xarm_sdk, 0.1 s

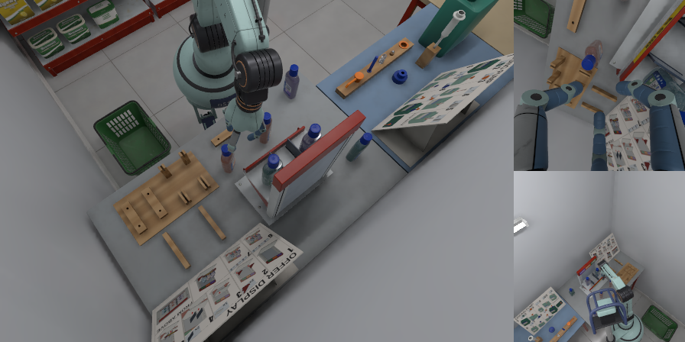R 379 -80 267, -1 -22 -98, 97 23 -6, 52, tips 0 -34 146, 30 17 146, -29 17 146. Base. Camera 726 -189 975, -31 15 -94, 41 91 1
arm.set_servo_cartesian([379.0, -79.7, 267.5, -176.2, 11.9, 104.2])
arm.set_gripper_position(309)
arm.move_thumb(0.0, -34.0, 146.5)
arm.move_index(29.6, 16.8, 146.2)
arm.move_middle(-28.9, 16.9, 146.3)
base.move(0.0, 0.0, 0.0)

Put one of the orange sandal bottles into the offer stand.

arm.set_servo_cartesian([369.7, -86.0, 244.7, -173.5, 15.1, 91.9])
arm.set_gripper_position(310)
arm.move_index(29.8, 16.8, 146.1)
arm.move_middle(-28.2, 16.2, 146.2)
